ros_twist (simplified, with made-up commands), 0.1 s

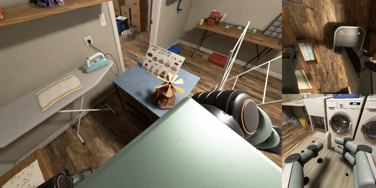R -252 -712 865, -74 -62 -28, -64 77 0, 24, tips 0 -21 145, 12 20 146, -12 20 147. L 224 255 925, 1 4 -100, -3 -100 -4, 126, tips 0 75 145, 12 -74 147, -12 -74 147. Base. Camera 106 -45 1598, 45 -35 -82, -61 -79 0

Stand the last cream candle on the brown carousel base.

right_twist: {linear: {x: -0.065, y: -0.060, z: -0.019}, angular: {x: 0.00, y: 0.00, z: 0.00}}
right_gripper: {position: 0.024}
right_thumb: {thumb_x: 0.000, thumb_y: 0.000, thumb_z: 0.000}
right_index: {index_x: 0.000, index_y: 0.000, index_z: 0.000}
right_middle: {middle_x: 0.000, middle_y: 0.000, middle_z: 0.000}
left_twist: {linear: {x: 0.000, y: 0.000, z: 0.000}, angular: {x: 0.00, y: 0.00, z: 0.00}}
left_gripper: {position: 0.126}
left_thumb: {thumb_x: 0.000, thumb_y: 0.000, thumb_z: 0.000}
left_index: {index_x: 0.000, index_y: 0.000, index_z: 0.000}
left_middle: {middle_x: 0.000, middle_y: 0.000, middle_z: 0.000}
cmd_vel: {linear: {x: 0.000, y: 0.000}, angular: {z: 0.00}}
